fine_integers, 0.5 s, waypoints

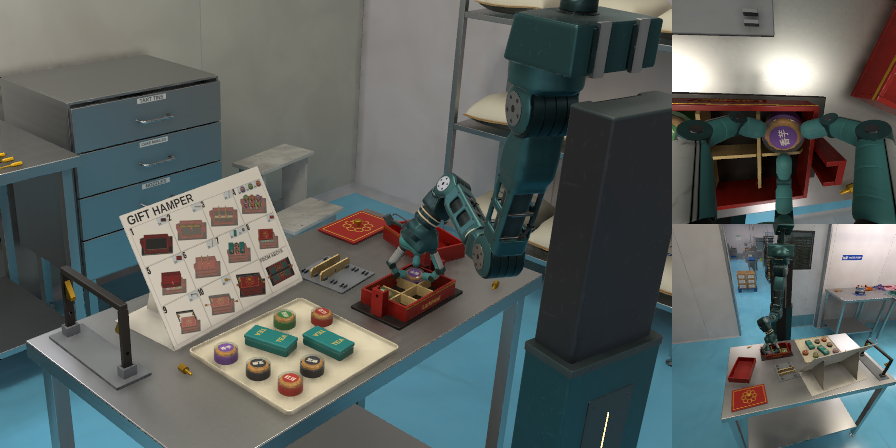R 471 -67 40, 19 -11 -97, -19 -98 8, 43, tips 0 -31 137, 26 15 137, -25 15 136. Base. Camera -916 1077 936, 77 -50 -40, -53 -84 4
47063,-6651,3992,30170,-2774,3124,4299,0,-3090,13696,2551,1473,13658,-2514,1452,13645,0,0,0

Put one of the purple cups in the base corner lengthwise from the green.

47082,-6656,3754,30170,-2770,3139,4550,0,-3293,13712,2652,1573,13665,-2617,1553,13647,0,0,0
